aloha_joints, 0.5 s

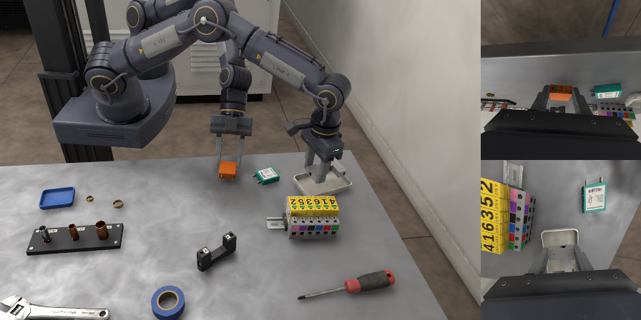R joints -1 59 -42 49 17 72 128, 620 -389 910, 0 -1 -100, -44 90 0, 49. L joints -35 73 21 73 -12 23 -40, 398 -339 882, -2 -64 -77, 100 -1 -2, 44. Torso joints 512. Camera 444 -1119 1525, -1 77 -63, 100 5 4
[-0.612, 1.279, 0.370, 1.278, -0.208, 0.396, -0.702, 0.40, -0.015, 1.027, -0.732, 0.853, 0.293, 1.262, 2.238, 0.45, 0.512]

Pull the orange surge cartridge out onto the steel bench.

[-0.611, 1.304, 0.362, 1.281, -0.218, 0.362, -0.710, 0.58, -0.015, 1.028, -0.732, 0.853, 0.292, 1.261, 2.237, 0.36, 0.512]
